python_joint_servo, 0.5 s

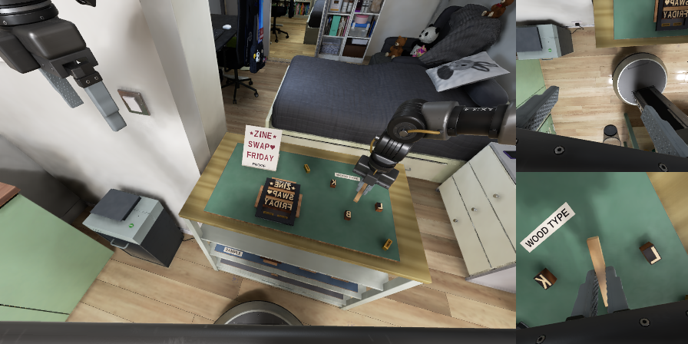R joints 98 41 -124 94 -61 4 1, 531 -354 61, 0 0 -100, -62 -79 0, 12. L joints 156 33 -124 116 -75 49 132, 410 270 449, 0 0 -100, -52 -86 0, 110. Torso joints 691. Camera 127 1 637, 64 1 -77, 1 -100 0
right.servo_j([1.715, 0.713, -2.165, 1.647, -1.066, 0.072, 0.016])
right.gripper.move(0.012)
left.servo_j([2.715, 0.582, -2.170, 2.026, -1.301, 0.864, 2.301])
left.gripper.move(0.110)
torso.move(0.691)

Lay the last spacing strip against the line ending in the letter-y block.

right.servo_j([1.683, 0.512, -2.001, 1.841, -1.185, -0.001, 0.913])
right.gripper.move(0.000)
left.servo_j([2.721, 0.579, -2.172, 2.018, -1.306, 0.871, 2.293])
torso.move(0.688)
